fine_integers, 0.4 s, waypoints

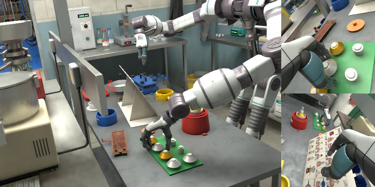R 571 -279 302, 0 0 -100, 50 86 0, 26, tips 22 26 153, 22 90 155, 9 54 92. L 779 282 30, 0 0 -100, -69 73 0, 68, tips 21 -14 153, 34 -102 155, 9 -102 154. Base. Camera 1265 1349 716, -35 -88 -34, -91 40 -9
57098,-27916,30211,8167,30311,-52,2632,2169,2552,15348,2222,9012,15479,878,5437,9240,77851,28232,2982,-11562,29151,45,6825,2140,-1367,15303,3367,-10229,15466,872,-10234,15437,0,0,0

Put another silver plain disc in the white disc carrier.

57107,-27906,30181,8167,30311,-52,2673,2172,2545,15349,2176,9037,15525,876,5444,9259,77860,28241,2994,-11560,29147,46,5476,2140,-2067,15303,3365,-9529,15468,869,-9535,15442,-13,-13,1
